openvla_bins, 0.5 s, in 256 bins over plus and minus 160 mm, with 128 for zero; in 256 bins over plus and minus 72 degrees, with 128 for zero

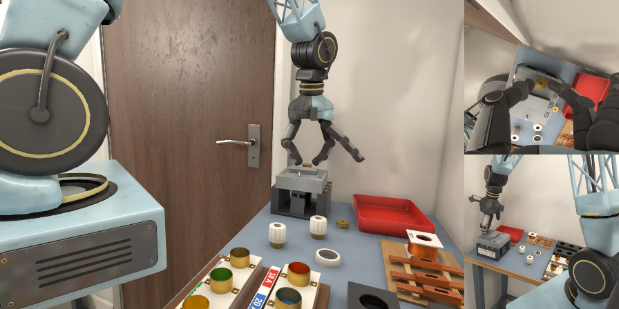R 211 10 713, 5 94 35, 99 0 -15, 25, tips 0 -26 176, 30 125 157, 0 23 178, -30 125 157. Camera 264, 0 -99 -17

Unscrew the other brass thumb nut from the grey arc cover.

127 126 128 119 190 142 42 128 128 128 128 128 128 128 128 128 128 128 128
